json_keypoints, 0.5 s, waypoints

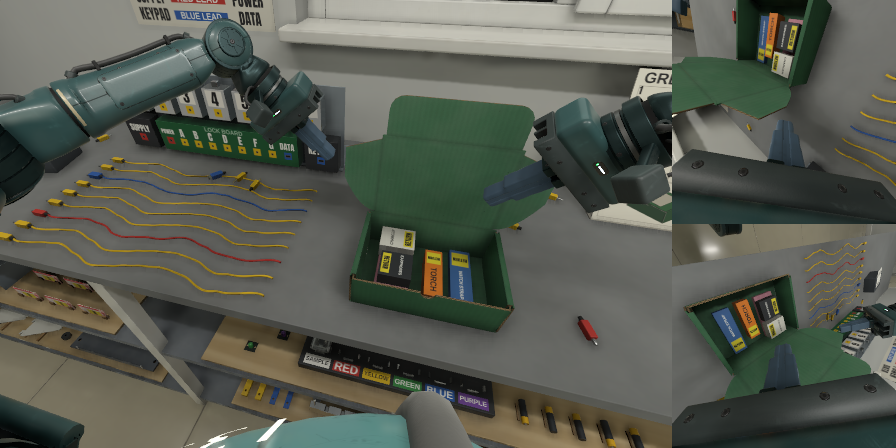R 466 -95 210, 19 64 -75, -3 76 65, 0. L 569 160 179, 17 -63 -75, 0 77 -64, 0. Base. Head 15 43. Camera 110 21 449, 71 19 -68, 26 -97 0
{"right": {"points": [443.5, -172.1, 299.6, 466.2, -103.1, 203.6, 465.7, -87.9, 216.5]}, "left": {"points": [548.3, 235.5, 269.1, 569.0, 167.3, 172.1, 569.1, 152.0, 185.0]}, "base": [0.0, 0.0, 0.000], "head": [0.259, 0.746]}

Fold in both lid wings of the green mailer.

{"right": {"points": [483.9, -278.3, 282.9, 506.4, -210.1, 186.2, 505.9, -194.7, 199.0]}, "left": {"points": [547.5, 234.3, 269.2, 568.3, 166.1, 172.1, 568.4, 150.8, 185.0]}, "base": [0.0, 0.1, 0.000]}
